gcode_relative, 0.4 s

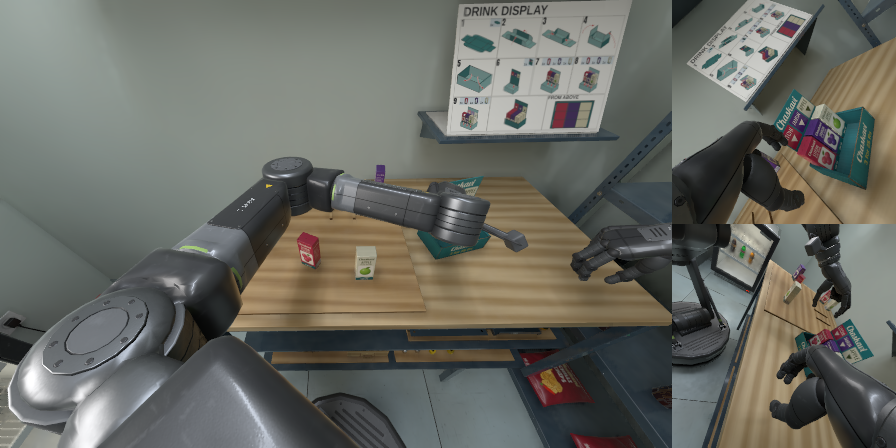R 587 -249 134, 0 0 -100, -26 97 0, 31, tips 15 24 124, 24 70 126, 7 70 126, -10 40 66, -22 39 60. L 553 77 165, 35 24 -91, -92 -7 -38, 69, tips 15 -5 125, 24 -89 126, 7 -89 126, -10 -40 66, -21 -39 59. Base. Head 35 43. Camera 76 46 544, 58 41 -70, 57 -82 -2

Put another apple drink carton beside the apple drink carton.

T1 G91 G1 X-0.1 Y0.7 Z0.2 A0.0 B0.0 C0.0 S30.9
T2 G91 G1 X-69.2 Y49.2 Z5.7 A1.8 B8.9 C-23.7 S69.2
